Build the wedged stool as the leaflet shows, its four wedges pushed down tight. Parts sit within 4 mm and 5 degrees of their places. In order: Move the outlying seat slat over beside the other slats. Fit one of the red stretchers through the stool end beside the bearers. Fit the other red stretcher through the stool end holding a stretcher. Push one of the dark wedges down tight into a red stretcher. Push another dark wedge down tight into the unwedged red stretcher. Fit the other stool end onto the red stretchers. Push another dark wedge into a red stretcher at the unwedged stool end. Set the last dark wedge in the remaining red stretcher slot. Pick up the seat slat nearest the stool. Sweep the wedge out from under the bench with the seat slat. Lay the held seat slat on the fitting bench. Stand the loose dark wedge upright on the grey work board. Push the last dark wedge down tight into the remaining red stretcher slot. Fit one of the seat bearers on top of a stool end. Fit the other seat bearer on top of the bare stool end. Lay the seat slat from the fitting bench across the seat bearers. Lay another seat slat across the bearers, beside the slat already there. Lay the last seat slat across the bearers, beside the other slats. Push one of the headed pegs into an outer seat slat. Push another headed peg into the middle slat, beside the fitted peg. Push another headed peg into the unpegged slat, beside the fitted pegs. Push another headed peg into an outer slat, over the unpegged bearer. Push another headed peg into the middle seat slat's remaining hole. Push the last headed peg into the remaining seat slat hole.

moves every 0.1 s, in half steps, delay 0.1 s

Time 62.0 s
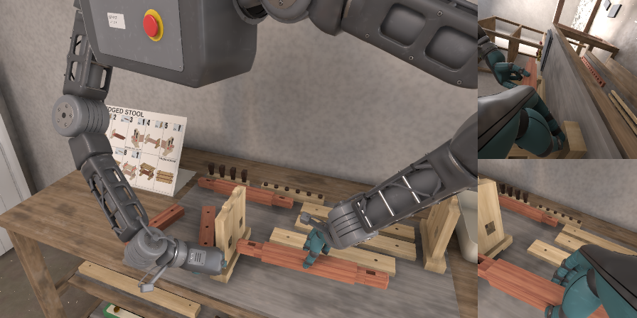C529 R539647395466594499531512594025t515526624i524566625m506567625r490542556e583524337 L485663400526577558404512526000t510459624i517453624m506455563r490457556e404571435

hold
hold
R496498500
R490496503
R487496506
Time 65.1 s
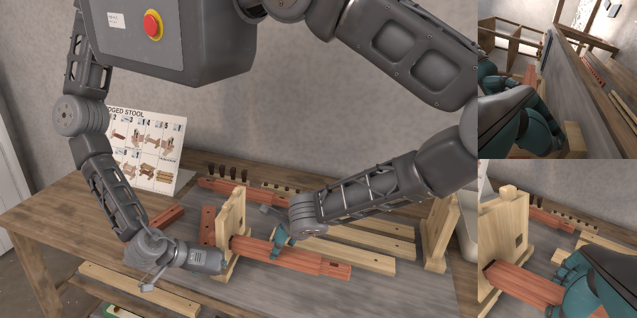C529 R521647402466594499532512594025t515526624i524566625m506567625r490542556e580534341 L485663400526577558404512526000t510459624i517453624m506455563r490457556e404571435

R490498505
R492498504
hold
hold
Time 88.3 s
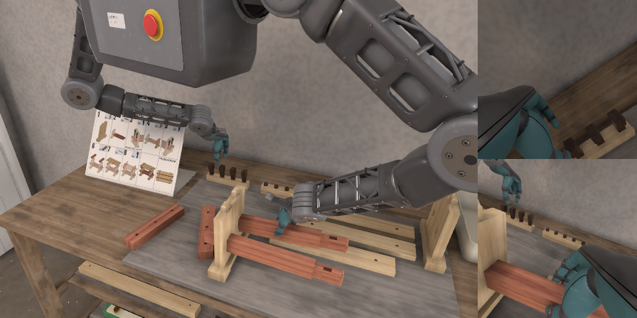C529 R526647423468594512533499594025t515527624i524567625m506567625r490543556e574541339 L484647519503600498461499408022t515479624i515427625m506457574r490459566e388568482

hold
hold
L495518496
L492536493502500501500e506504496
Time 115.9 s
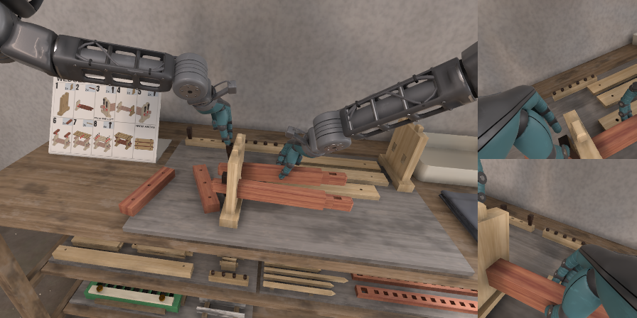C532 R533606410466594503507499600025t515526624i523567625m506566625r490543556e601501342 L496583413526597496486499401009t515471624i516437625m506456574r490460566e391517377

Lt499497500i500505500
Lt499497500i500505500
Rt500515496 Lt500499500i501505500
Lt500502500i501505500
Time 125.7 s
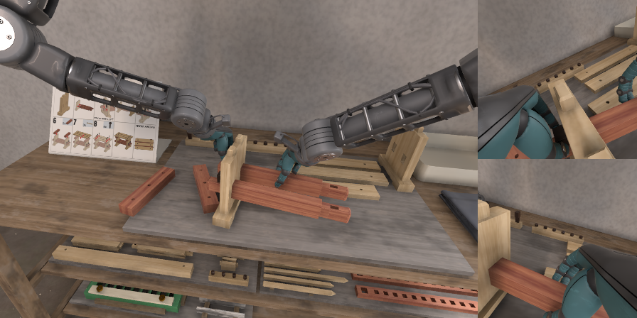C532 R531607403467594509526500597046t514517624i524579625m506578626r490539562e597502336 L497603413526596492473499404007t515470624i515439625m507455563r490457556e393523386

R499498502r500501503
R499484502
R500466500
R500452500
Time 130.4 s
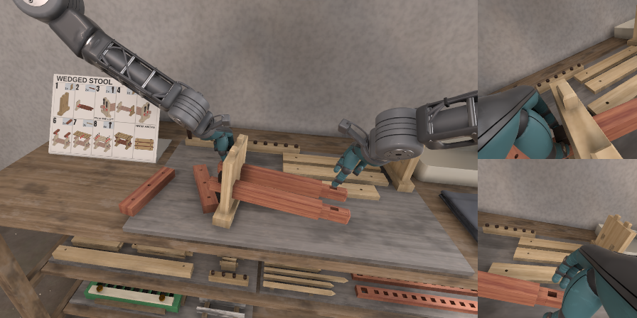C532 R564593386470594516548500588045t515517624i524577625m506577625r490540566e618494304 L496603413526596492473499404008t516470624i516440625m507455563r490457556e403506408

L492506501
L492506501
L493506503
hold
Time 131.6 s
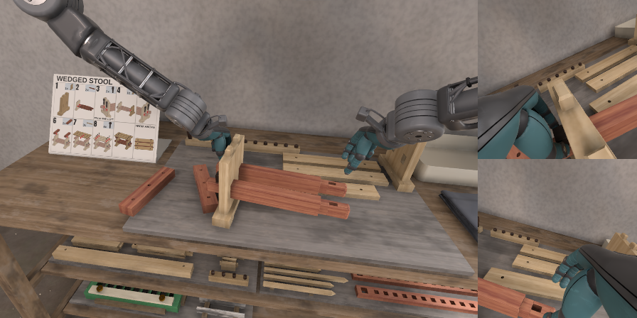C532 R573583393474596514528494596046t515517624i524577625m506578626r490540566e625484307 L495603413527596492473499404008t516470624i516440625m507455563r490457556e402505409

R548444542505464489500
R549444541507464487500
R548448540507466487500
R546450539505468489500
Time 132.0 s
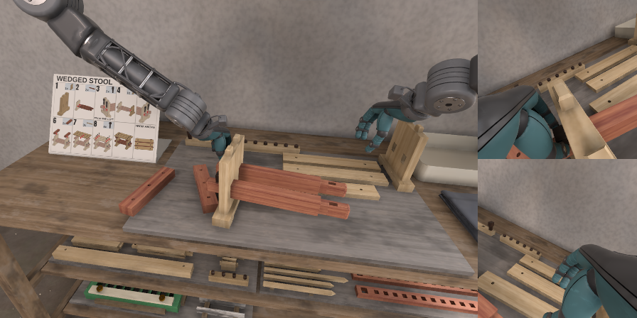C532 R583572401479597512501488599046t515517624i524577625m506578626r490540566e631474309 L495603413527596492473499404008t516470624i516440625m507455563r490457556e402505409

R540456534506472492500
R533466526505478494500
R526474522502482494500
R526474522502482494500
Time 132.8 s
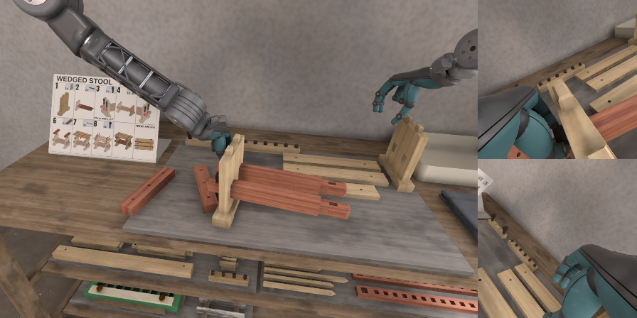C532 R598559413486598512468484593046t515517624i524577625m506578626r490540566e634467312 L495603413527596492473499404008t516470624i516440625m507455563r490457556e402505409

R538484533504474491500
R546486539505468489500
R548490540505464489500e515516531 Lt502469487i506529486
R546498539505464489500
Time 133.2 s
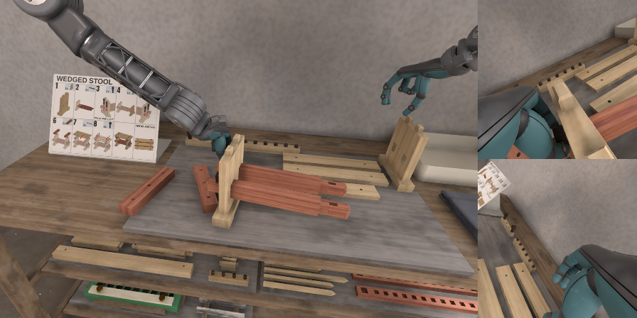C532 R606557419490599513449484584046t515517624i524577625m506578626r490540566e636470316 L495603413527596492473499404008t516470624i516440625m507455563r490457556e402505409

R548504540507464487500
R546512539507464487500
R548518540507464487500
R549524538505466489500
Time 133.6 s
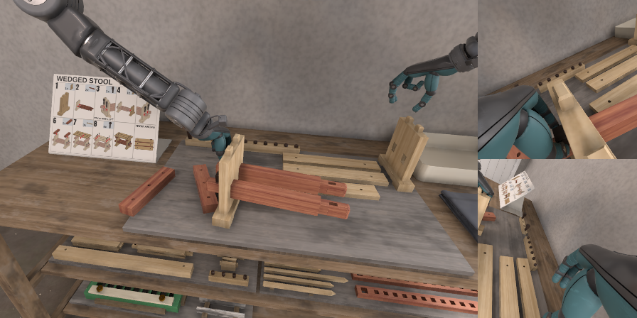C532 R616559428495599516427486567046t515517624i524577625m506578626r490540566e639476325 L495603413527596492473499404008t516470624i516440625m507455563r490457556e402505409

R551528539507466487500
R551530539507464487500
R549530541505464486500
R549530541505466486500e505526568
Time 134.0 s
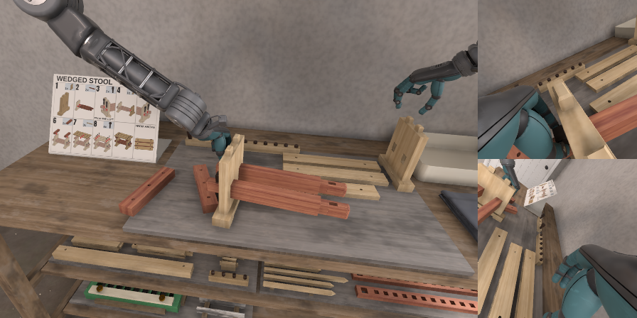C532 R627565436499598519412490546046t515517624i524577625m506578626r490540566e640484338 L495603413527596492473499404008t516470624i516440625m507455563r490457556e402505409

R551530539507466487500
R550528536507466487500
R544526535504468488500
R538522530503472490500
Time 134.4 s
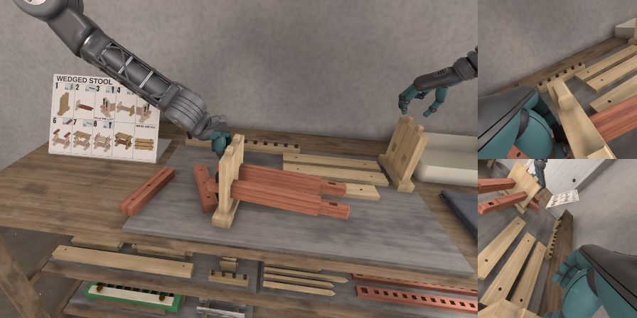C532 R638571444502597524403496523046t515517624i524577625m506578626r490540566e640490352 L495603413527596492473499404008t516470624i516440625m507455563r490457556e402505409

R528518523503480492500
R517512515504488495500
R507506507
hold
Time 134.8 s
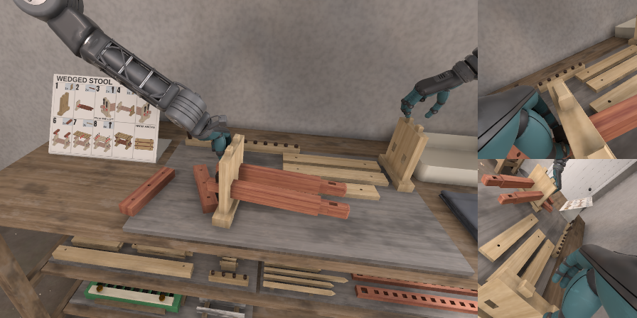C532 R642574448503596526401499512046t515517624i524577625m506578626r490540566e638492359 L495603413527596492473499404008t516470624i516440625m507455563r490457556e402505409

R500500500498500499500
hold
hold
R498520499
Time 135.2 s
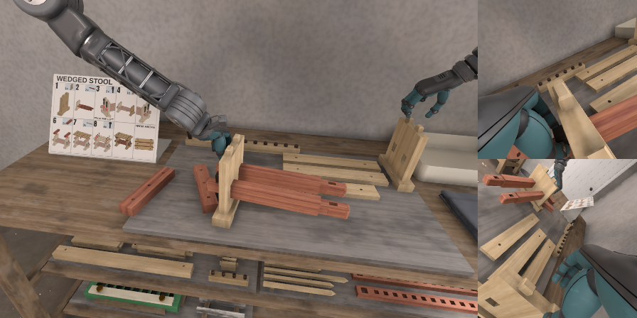C532 R642574448503597525401500512046t515517624i524577625m506578626r490540566e639492359 L495603413527596492473499404008t516470624i516440625m507455563r490457556e402505409

R498538499
R497546500
R500538500
R500534500
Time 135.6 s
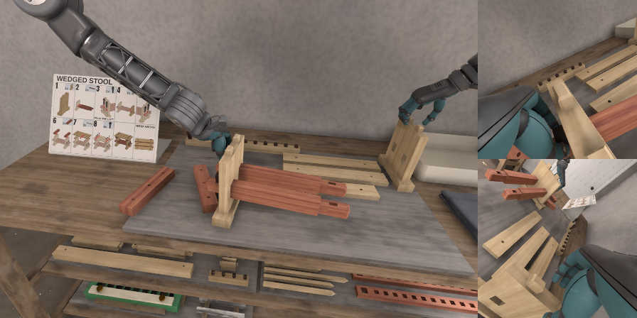C532 R642581448503597526401500512046t515517624i524577625m506578626r490540566e636495362 L495603413527596492473499404008t516470624i516440625m507455563r490457556e402505409

R500534500t500505500i500495500m500495500
R499534502
R500530500m500495500e494508515
R498520499t500504500i500496500m500495500
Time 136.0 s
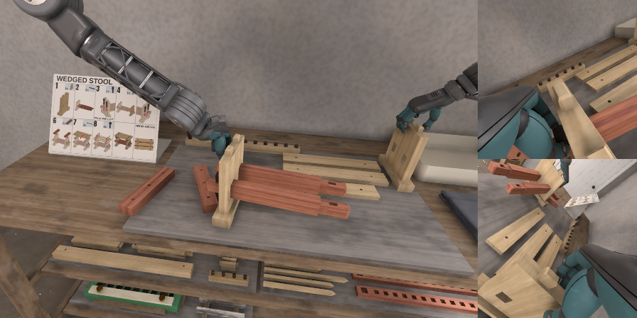C532 R642588448503597525401500512037t515521624i524573625m506573626r490540566e634498365 L495603413527596492473499404008t516470624i516440625m507455563r490457556e402505409

Rt500504500i500496500m500495500
Ri500496500m500495500
Rt500504500i500496500m500494500
Rt500504500i500496500m500495500
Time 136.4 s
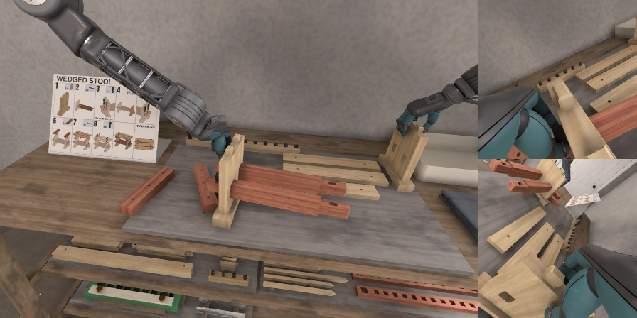C532 R642589447503597525401500512027t515525624i523568625m506567626r490540566e634498365 L495603413527596492473499404008t516470624i516440625m507455563r490457556e402505409

Rt500504500i500496500m500494500
Rt500504500i500496500m500500499
Rt500499500i500496500
Ri500498500
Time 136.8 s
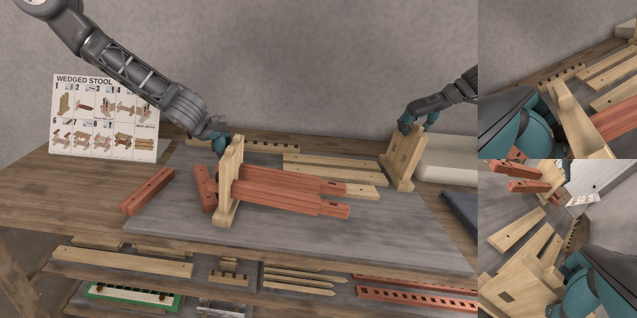C532 R642589447503597526401500512022t515528625i524564626m506565625r490540566e634498365 L495603413527596492473499404008t516470624i516440625m507455563r490457556e402505409

Rt501507498i500497499m500494499r500500499
Rt501516496i499494498m500491498r500500497
Rt502521494i499491497m500489497
Rm499490496r500500497 Lt501469488
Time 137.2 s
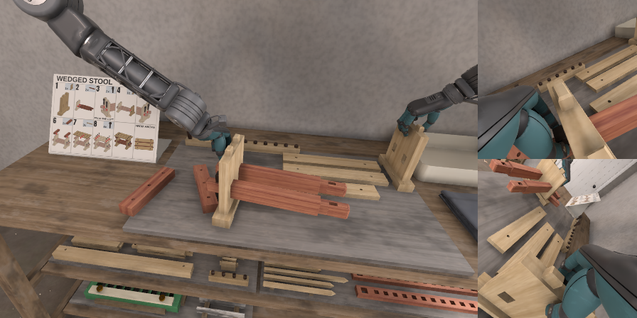C532 R642589447503597526401500512019t515529624i524563625m507563625r490540563e634498365 L495603413527596492473499404008t516470624i516440625m507455563r490457556e402505409

R500498500i499490497m499489496r500500497
R500490500
R499478502r500500497
R500466503
R500460503i498491497r500501497
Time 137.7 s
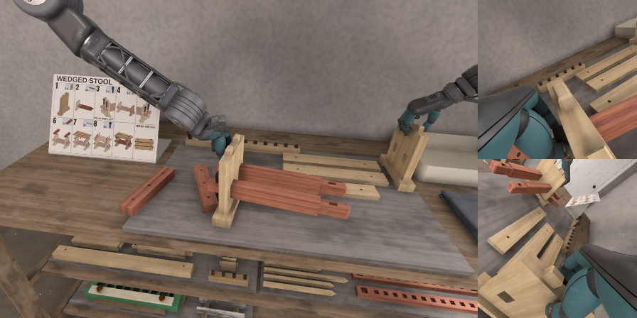C532 R642587447503597525401500512019t515529624i524563625m506563626r490540560e635497364 L495603413527596492473499404008t516470624i516440625m507455563r490457556e402505409

R500458500
R500464500
R499478502r500501498
hold
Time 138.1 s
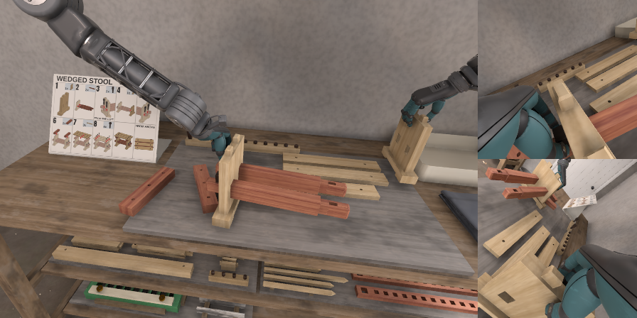C532 R642580447503597525401500512019t515529624i524563625m506562626r490541558e637494361 L495603413527596492473499404008t516470624i516440625m507455563r490457556e402505409

hold
R500498500502498501500
hold
R500498500500500500500
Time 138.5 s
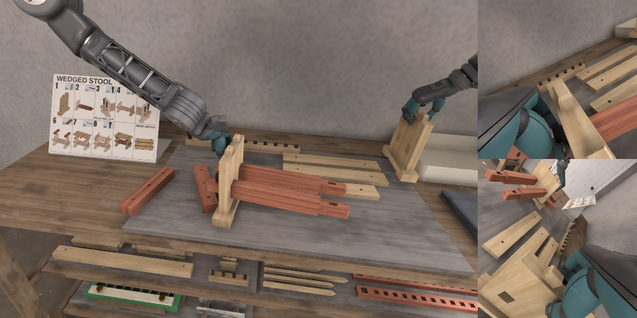C532 R642579447503597526401500512019t515529624i524563625m506562626r490542556e637494361 L495603413527596492473499404008t516470624i516440625m507455563r490457556e402505409

hold
hold
R485490484
R469480465500502500500
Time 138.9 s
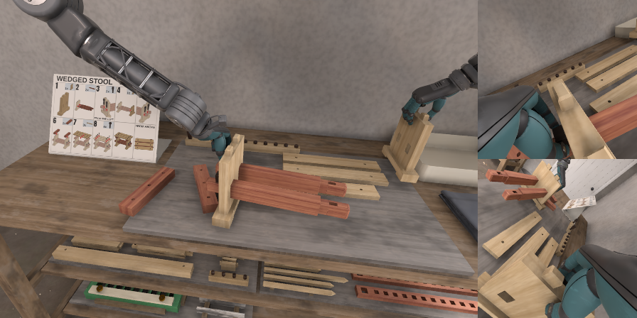C532 R642579447503597526401500512019t515529624i524563625m506562626r490542556e637494359 L495603413527596492473499404008t516470624i516440625m507455563r490457556e402505409

R452474440e515470422
R442472430500504500500t500520494i499492497m500489495r500501500e512462412
R432474421e505460408
R427478417500504500500e499462410
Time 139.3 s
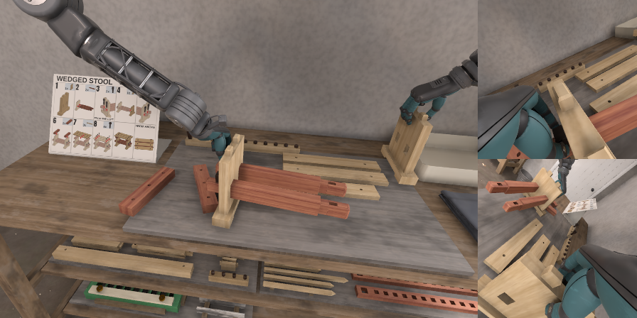C532 R631574435504597526401500514019t515529624i524563625m507562626r490543556e640487342 L495603413527596492473499404008t516470624i516440625m507455563r490457556e402505409

R426486414e496460418
R426490414500504503500
R426494414
R426498414500504500500
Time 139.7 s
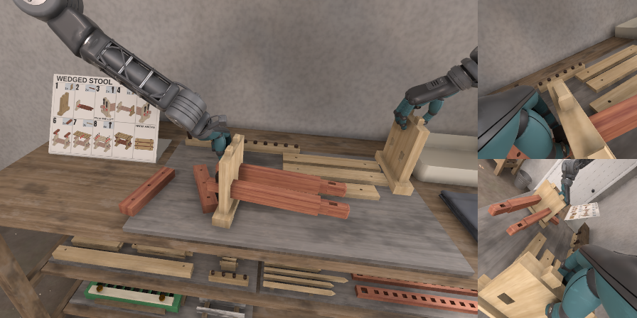C532 R614572414505597526401500517019t515529624i524563625m507562626r490543556e638478325 L495603413527596492473499404008t516470624i516440625m507455563r490457556e402505409

R426504414
R428508415500504500500
R428516415
R430524417500502500500
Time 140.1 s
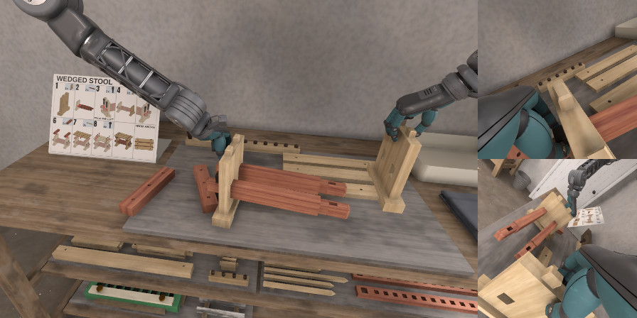C532 R601573399506597525402501520019t515529624i524563625m507562626r490543556e634471314 L495603413527596492473499404008t516470624i516440625m507455563r490457556e402505409

R432536421500502500500
R434542427
R438542445499502502500
R441538465
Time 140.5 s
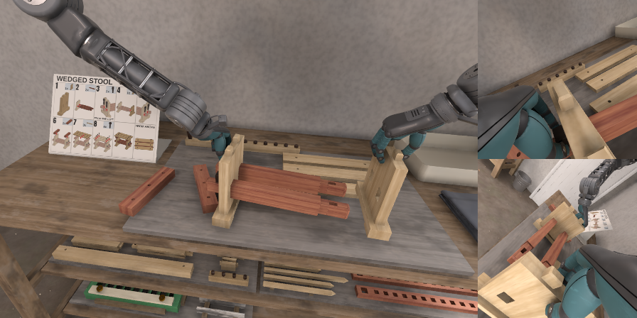C532 R587581383506597525402501522019t515529624i524563625m507562626r490543556e632470311 L495603413527596492473499404008t516470624i516440625m507455563r490457556e402505409

R448530490
R458520504500500500500i499493498m498488494
R475508507
hold
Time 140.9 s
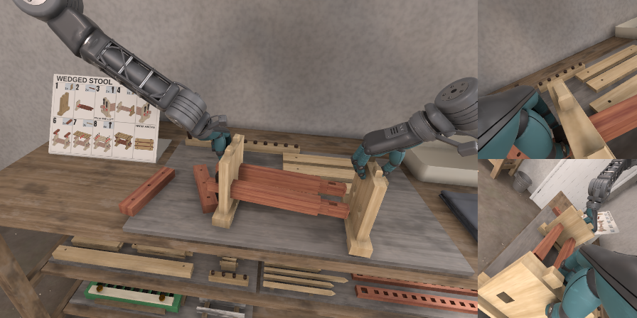C532 R577587381506597525402500522019t515529624i524563625m506562625r490543556e632476313 L495603413527596492473499404008t516470624i516440625m507455563r490457556e402505409

R500498500
hold
hold
hold
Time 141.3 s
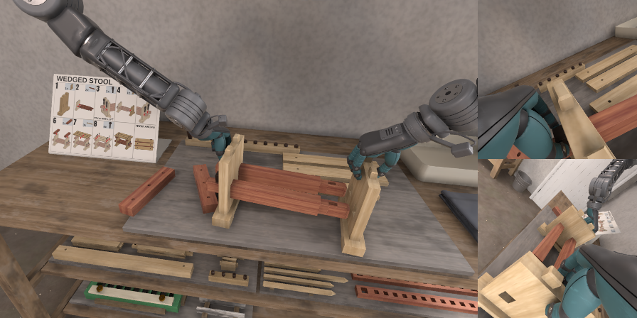C532 R577587381506597525402500522019t515529624i524563625m506562625r490543556e632476313 L495603413527596492473499404008t516470624i516440625m507455563r490457556e402505409

R496500502
R492502504497500500500
R492504504496500502500
R494502505
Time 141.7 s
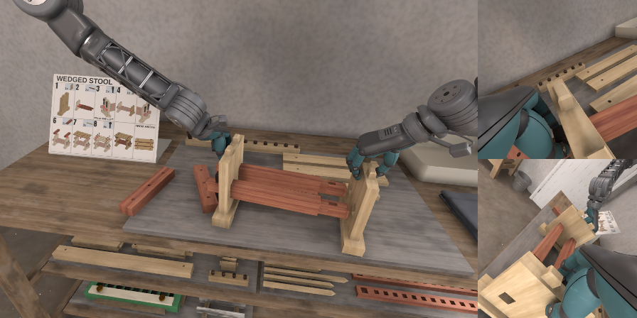C532 R576588381506597524402500522019t515529624i524563625m506562625r490543556e632478313 L495603413527596492473499404008t516470624i516440625m507455563r490457556e402505409

hold
R497498500
R494498501
R493500503
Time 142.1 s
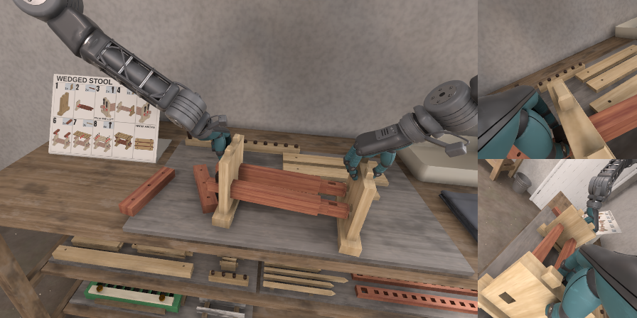C532 R576588381505597523402500522019t515529624i524563625m506562625r490543556e632479314 L495603413527596492473499404008t516470624i516440625m507455563r490457556e402505409

R493500503
R494500501
R494500501499500502500
R494498501500500503500
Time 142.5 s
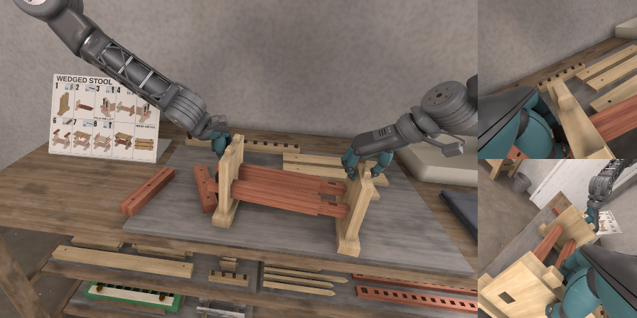C532 R574589382505597523402500522019t515529624i524563625m506562625r490543556e632480314 L495603413527596492473499404008t515470624i516440625m507455563r490457556e402505409

R494498501500500503500
R492498501500500503500
R493498503500500503500
R493498503502500504500
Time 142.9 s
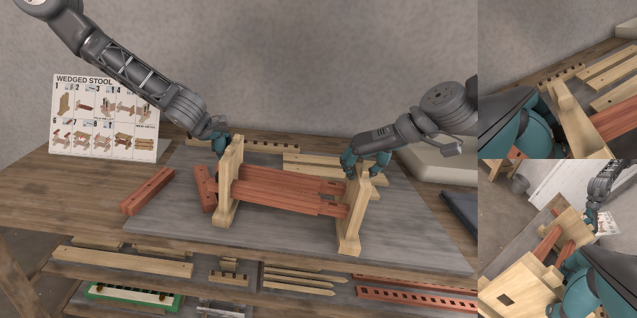C532 R573589382503597523402498522019t514529624i524563625m506562625r490543556e632480314 L495603413527596492473499404008t515470624i516440625m507455563r490457556e402505409

R494498501502500504500
R494498501502500504500i499494499
R496498502
R496496502499500504500
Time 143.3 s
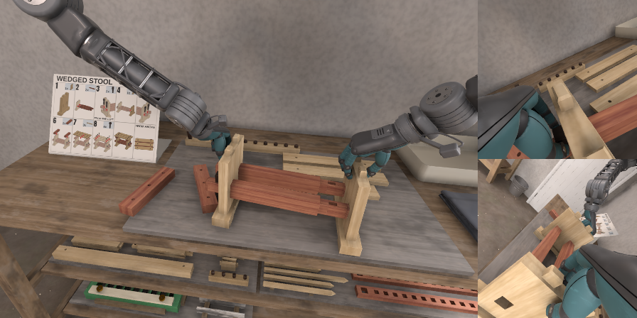C532 R572588382501597524403496522019t514529624i524562625m506562625r490543556e632480314 L495603413527596492473499404008t515470624i516440625m507455563r490457556e402505409

hold
R497496500500500503500
hold
hold
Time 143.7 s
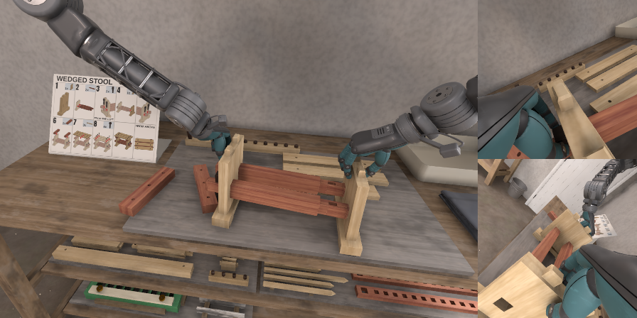C532 R572588382500597524403494522019t514529624i524563626m506563625r490543556e632480314 L495603413527596492473499404008t515470624i516440625m507455563r490457556e402505409

hold
hold
hold
R497496500
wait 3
R497498500502502501500
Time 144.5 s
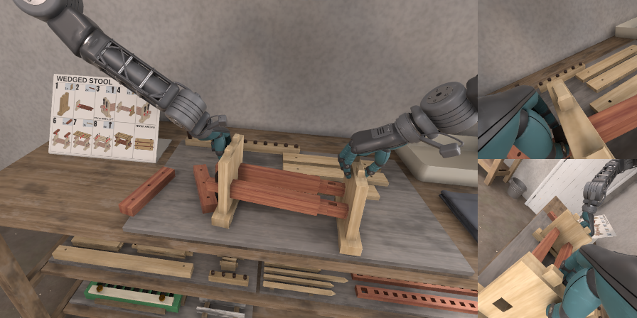C532 R572588382500597524403494522019t514529624i524563626m506563625r490543556e632480314 L495603413526596492473499404008t515470624i516440625m507455563r490457556e402505409

R497498500502502504500
Re503498507
R497498500500500503500m500487493
R496500502500500503500
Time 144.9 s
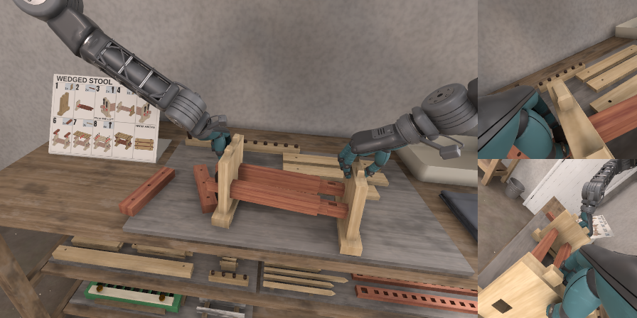C532 R572588382498597525403492523019t514529624i524563626m506563625r490543556e633480315 L495603413526596492473499404008t515470624i516440625m507455563r490457556e402505409

R496500499502500504500
R496500499502500504500
hold
R497498500499500504500
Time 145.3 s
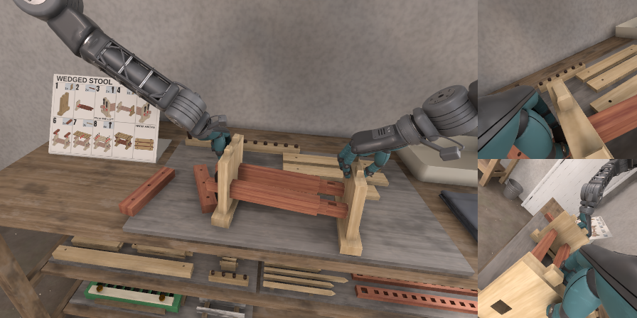C532 R571588382497597526403491523019t514529624i524562625m506563625r490543556e633480315 L495603413526596492473499404008t515470624i516440625m507455563r490457556e402505409

R500496500t503520494i499494498
R501496498502500504500
R501494498502500504500
hold
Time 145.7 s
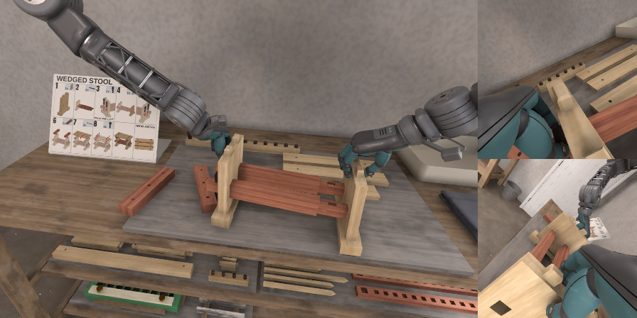C532 R572588382494596526403488523019t514529624i524563625m506563625r490543556e633479315 L495603413526596492473499404008t515470624i516440625m507455563r490457556e402505409

hold
hold
R506496499500500497500
R510496497499500494500 Lt503469487
